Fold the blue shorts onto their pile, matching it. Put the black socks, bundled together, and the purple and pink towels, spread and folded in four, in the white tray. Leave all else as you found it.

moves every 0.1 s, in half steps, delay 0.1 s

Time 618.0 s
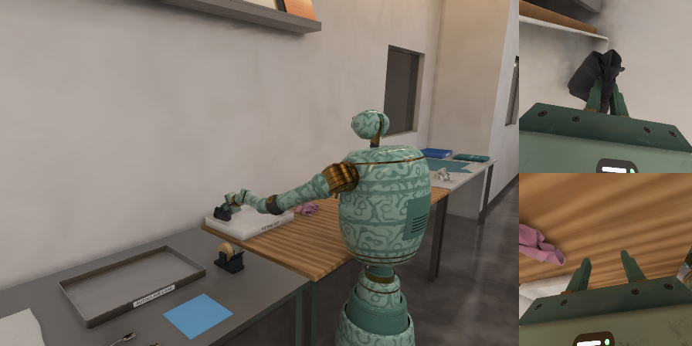C512 R619638708477597488567506426054e698607700 L448648693438550561465413536016e521609600

L514546486499500497500
L523538476497500497500
L523526476
L519516481498500499500
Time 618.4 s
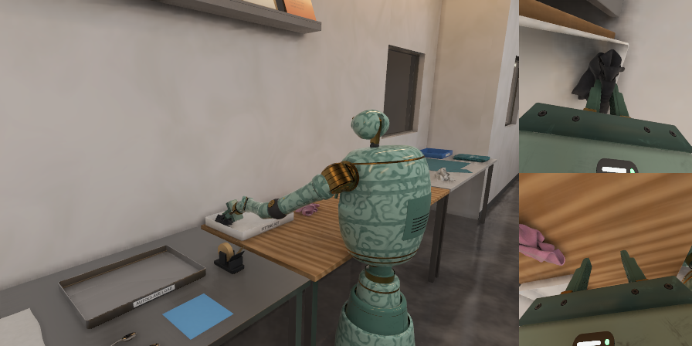C512 R619638708477597488567506426054e698607700 L452657689440552560463415537016e523614595

L510508489
hold
hold
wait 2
L503500497
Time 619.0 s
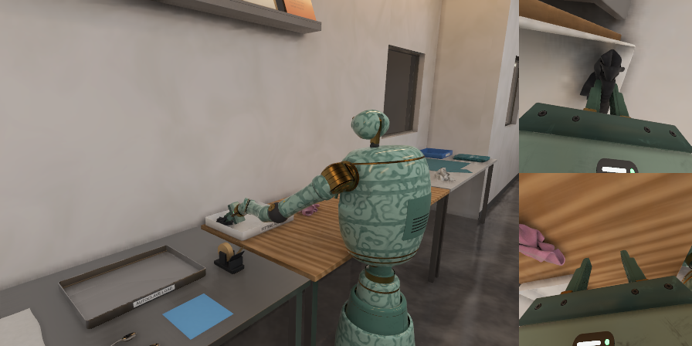C512 R619638708477597488567506426054e698607700 L453658687440553560463415538016e523616594

L506500494501500498500
L507502492
L507504492
L509502493498500499500
